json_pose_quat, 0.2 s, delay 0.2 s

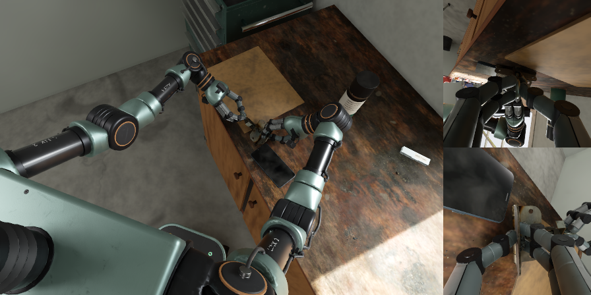R 554 -213 28, -8 69 -72, 15 73 67, 0, tips 0 -7 144, 12 7 146, -12 6 146. L 581 -108 56, -19 -83 -53, 98 -14 -13, 0, tips 0 9 145, 12 -8 145, -12 -8 146. Camera 125 -215 829, 38 15 -91, 34 -94 -2
{"right": {"position": [0.554, -0.213, 0.028], "rotation": [0.065, -0.053, -0.927, -0.366], "gripper": 0.000, "thumb": [0.000, -0.007, 0.144], "index": [0.012, 0.007, 0.146], "middle": [-0.012, 0.006, 0.146]}, "left": {"position": [0.581, -0.108, 0.056], "rotation": [0.272, 0.639, 0.596, -0.403], "gripper": 0.000, "thumb": [0.000, 0.009, 0.145], "index": [0.012, -0.008, 0.145], "middle": [-0.012, -0.008, 0.146]}}

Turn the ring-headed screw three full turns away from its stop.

{"right": {"rotation": [0.064, -0.053, -0.927, -0.366], "thumb": [0.000, 0.014, 0.133], "index": [0.012, -0.019, 0.131], "middle": [-0.012, -0.020, 0.129]}, "left": {"position": [0.580, -0.108, 0.056], "rotation": [0.060, 0.301, 0.818, -0.487], "thumb": [0.000, 0.005, 0.143], "index": [0.012, -0.006, 0.145], "middle": [-0.012, -0.006, 0.145]}}
